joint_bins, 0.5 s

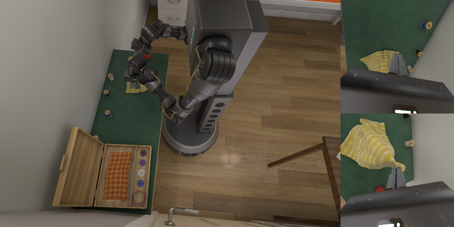R joints -4 5 -14 126 -38 -92 -36, 426 -156 176, 51 5 -86, 86 -3 51, 2. L joints 14 3 -43 113 6 -110 127, 431 59 177, 25 0 -97, 97 -2 25, 0. Torso joints 906. Base. Camera 259 686 1155, -4 -42 -91, -100 3 3

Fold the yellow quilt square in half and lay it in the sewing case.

130 129 126 129 127 128 131 0 130 129 128 130 128 127 128 12 128 128 128 128
